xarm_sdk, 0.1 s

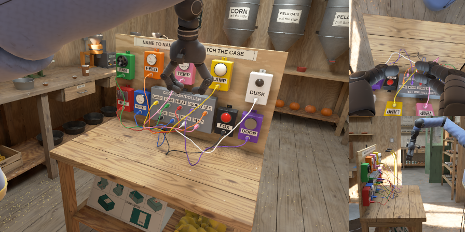R 654 -329 334, 24 5 -97, -19 98 0, 34, tips 0 -29 158, 15 27 160, -15 27 160. Base. Camera -9 -683 542, 80 48 -37, 54 -84 8
arm.set_servo_cartesian([653.9, -328.5, 334.1, 179.8, 14.1, -169.3])
arm.set_gripper_position(189)
arm.move_thumb(0.0, -29.1, 158.4)
arm.move_index(15.2, 27.2, 159.8)
arm.move_middle(-15.2, 27.4, 160.0)
base.move(0.0, 0.0, 0.0)

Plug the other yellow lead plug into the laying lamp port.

arm.set_servo_cartesian([644.7, -329.0, 334.7, 179.6, 13.5, -169.3])
arm.move_thumb(0.0, -29.0, 158.4)
arm.move_index(15.2, 27.0, 159.9)
arm.move_middle(-15.2, 27.3, 160.1)
base.move(0.1, 0.0, 0.0)
